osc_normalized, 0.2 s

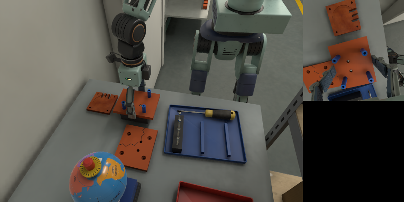R 447 -377 51, 1 -1 -100, -100 10 -1, 112. Base. Camera 902 -241 589, -65 -12 -75, -14 99 -3

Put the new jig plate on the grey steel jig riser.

[0.001, 0.000, -0.005, -0.005, -0.003, 0.002, -0.85, 0.000, 0.000, 0.000]
